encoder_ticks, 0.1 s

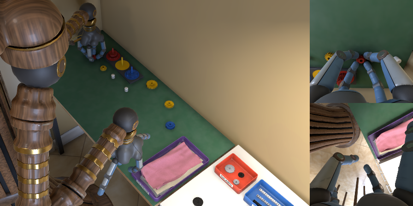R joints -53 -37 27 135 19 -99 91, 299 -213 974, -1 5 -100, 54 -84 -5, 28, tips 0 -24 179, 146 0 157, 0 24 179, -146 0 158. L joints 69 6 -26 79 3 -85 -71, 426 593 799, 0 0 -100, -88 48 0, 29, tips 0 23 179, 24 0 180, 0 -25 180, -25 0 180. Torso joints 623. Base. Camera 21 -1018 2297, 29 59 -75, 91 -41 3
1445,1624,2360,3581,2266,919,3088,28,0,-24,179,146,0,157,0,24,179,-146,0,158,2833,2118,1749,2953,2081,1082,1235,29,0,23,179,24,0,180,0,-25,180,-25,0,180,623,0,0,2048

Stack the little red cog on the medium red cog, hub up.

1445,1624,2360,3581,2266,919,3088,28,0,-24,179,146,0,158,0,24,179,-146,0,157,2833,2118,1748,2950,2079,1083,1236,11,0,8,172,5,0,169,0,-3,169,-5,0,169,623,0,0,2048
